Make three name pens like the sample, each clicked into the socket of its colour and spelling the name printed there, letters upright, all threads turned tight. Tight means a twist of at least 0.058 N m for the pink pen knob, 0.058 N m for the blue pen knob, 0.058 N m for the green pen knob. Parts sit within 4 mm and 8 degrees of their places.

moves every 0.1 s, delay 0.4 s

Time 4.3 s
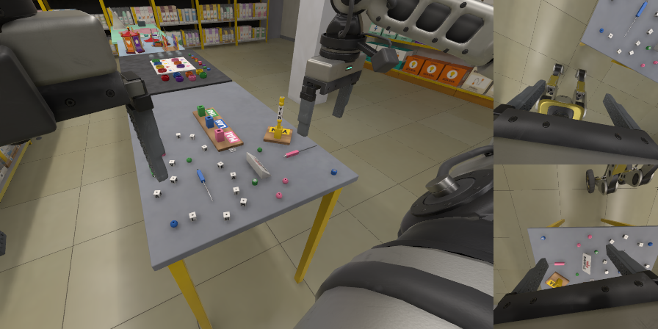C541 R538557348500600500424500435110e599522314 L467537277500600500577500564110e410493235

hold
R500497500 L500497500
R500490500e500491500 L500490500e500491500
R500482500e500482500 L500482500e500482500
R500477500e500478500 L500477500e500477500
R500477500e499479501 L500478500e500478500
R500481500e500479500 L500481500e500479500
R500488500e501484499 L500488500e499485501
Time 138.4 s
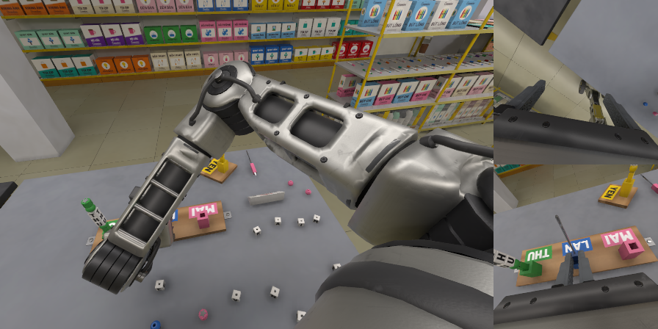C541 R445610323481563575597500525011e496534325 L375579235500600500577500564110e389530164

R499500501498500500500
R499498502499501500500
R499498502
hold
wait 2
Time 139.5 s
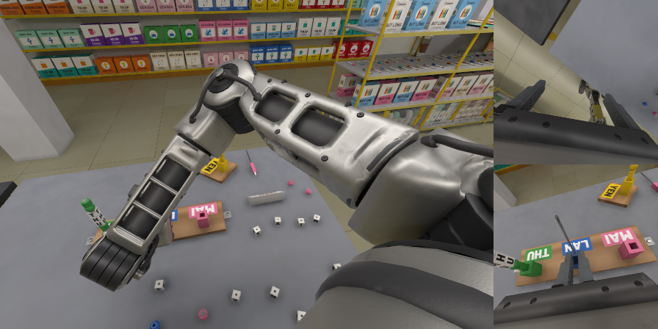C541 R444610323482565574597500524011e496533325 L375578235500600500577500564110e389530164

R504488483498500499500
R507489468494499498500
R511498455489499497500e494499495
R513509447485499496500e493505495
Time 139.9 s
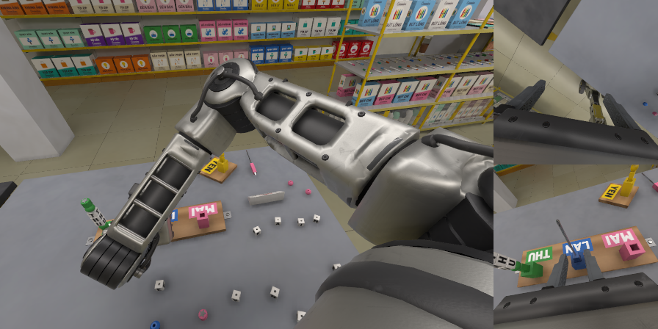C541 R444609324481565574597501524031e497533325 L375579234500600500577500564110e390530164

R513515446482499496500
R513519446481499495500
R514520447482499495500
R512521451483498496500
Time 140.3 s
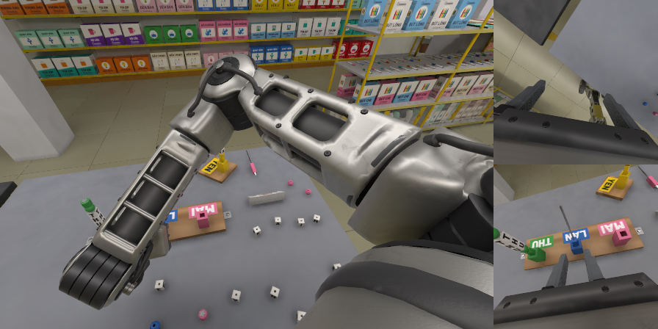C541 R447606314482569570597500525031e495531324 L375579234500600500577500564110e389531164

R510524458486499496500
R507525472490499497500
R503522488
R501515498
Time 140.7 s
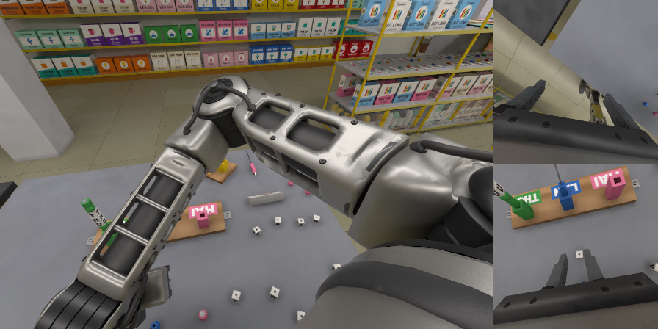C541 R454614288487588546596500527031e493539322 L375579234500600500577500564110e390530164

R500507500
hold
hold
hold
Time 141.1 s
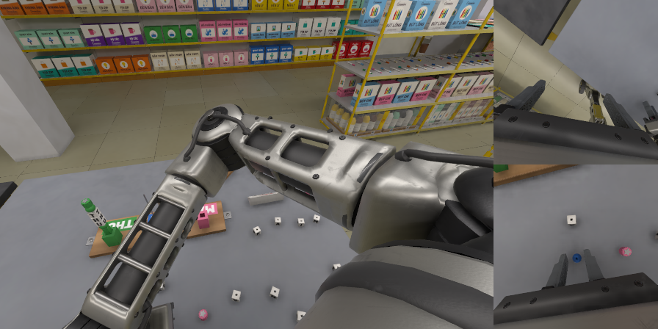C541 R457622276490594533596500528031e492548319 L375579234500600500577500564110e390530164

R500500500500500500469
hold
hold
hold
R500493503e500493502
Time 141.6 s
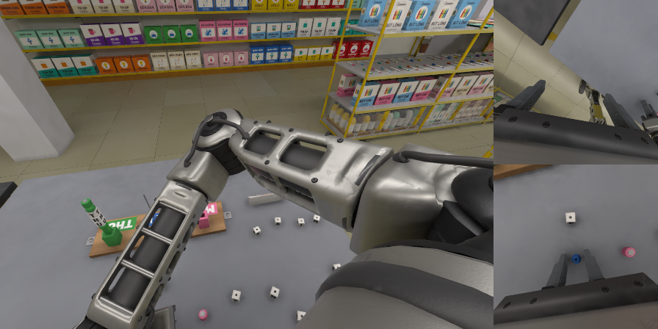C541 R457625276490594533596500528031e492549319 L375579234500600500577500564110e390530164

R498481509e503483507
R495470519
R493465530
R491465538
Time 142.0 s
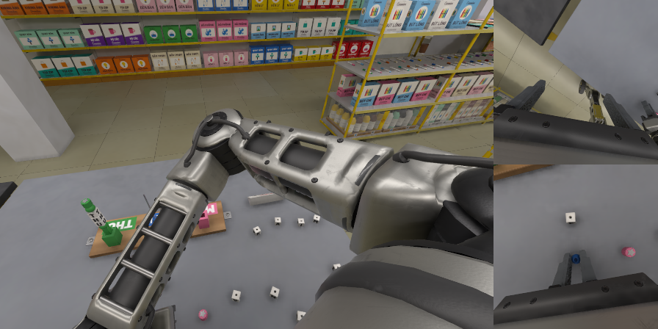C541 R457625276490594533596500528017e492549319 L375579234500600500577500564110e390530164

R490466541
R490467541
R490467542
R490467542
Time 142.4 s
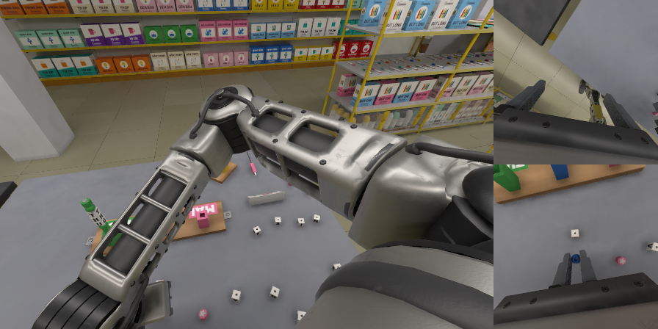C541 R455614283490594533596500528017e496540324 L375579235500600500577500564110e390530164

R490466542
R490467541
R490469540
R491478534
